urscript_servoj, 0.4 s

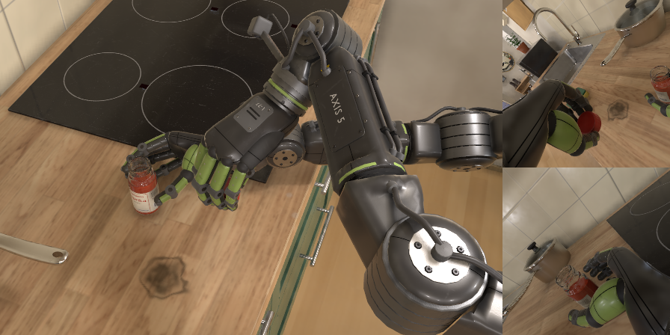R joints 54 3 -37 49 32 -16 80, 760 17 54, 44 87 -23, 89 -45 -1, 65, tips 15 6 125, 21 87 126, 4 87 125, -12 87 122, -26 83 111. L joints 97 -1 -84 59 45 -116 101, 607 62 160, 10 17 -98, -55 -81 -20, 31, tips 15 -23 124, 21 -69 126, 4 -70 125, -12 -63 122, -28 -65 109. Torso joints 402. Camera 411 507 737, 22 -63 -74, -94 -34 1
servoj([0.9482, 0.0500, -0.6449, 0.8563, 0.5668, -0.2857, 1.4031]) # right
rq_move(81) # right
set_thumb([0.015, 0.006, 0.125]) # right
set_index([0.021, 0.087, 0.126]) # right
set_middle([0.004, 0.087, 0.125]) # right
set_ring([-0.012, 0.087, 0.122]) # right
set_little([-0.026, 0.083, 0.111]) # right
servoj([1.6868, -0.0116, -1.4653, 1.0384, 0.7859, -2.0182, 1.7682]) # left
rq_move(172) # left
set_thumb([0.015, -0.023, 0.124]) # left
set_index([0.021, -0.069, 0.126]) # left
set_middle([0.004, -0.070, 0.125]) # left
set_ring([-0.012, -0.063, 0.122]) # left
set_little([-0.028, -0.065, 0.109]) # left
set_torso([0.402])

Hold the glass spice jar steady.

servoj([0.9466, 0.0448, -0.6411, 0.8474, 0.5619, -0.2808, 1.4019]) # right
rq_move(115) # right
set_thumb([0.015, 0.013, 0.125]) # right
set_index([0.021, 0.080, 0.126]) # right
set_middle([0.004, 0.078, 0.125]) # right
set_ring([-0.012, 0.079, 0.122]) # right
set_little([-0.027, 0.086, 0.109]) # right
servoj([1.7247, -0.0721, -1.5408, 0.9131, 0.8750, -2.0223, 1.8321]) # left
rq_move(212) # left
set_thumb([0.017, -0.047, 0.117]) # left
set_index([0.020, -0.052, 0.121]) # left
set_middle([0.004, -0.061, 0.122]) # left
set_torso([0.403])
